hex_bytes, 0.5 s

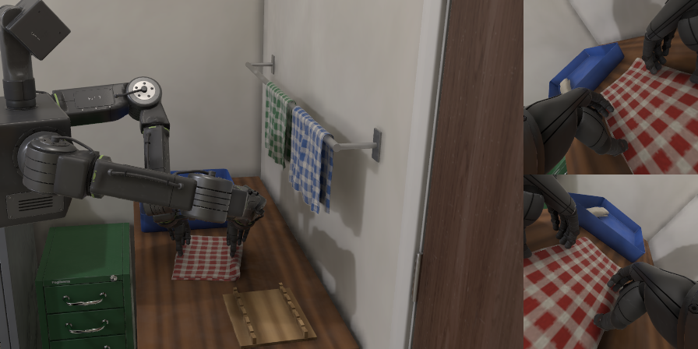R -67 750 1545, -12 99 2, -12 -4 99, 49, tips 13 8 104, 18 70 105, 3 70 105, -11 70 102, -23 73 92. L -197 750 1546, 12 99 2, -13 3 -99, 50, tips 13 -8 104, 18 -71 105, 3 -71 105, -10 -71 102, -23 -73 91. Base. Camera 781, 1 33 94, 100 -2 0

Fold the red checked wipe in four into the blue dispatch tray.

7F480582E8008008006208008008008008008008008008008008008008008008007FB80182C800800800610800800800800800800800800800800800800800800800800800800
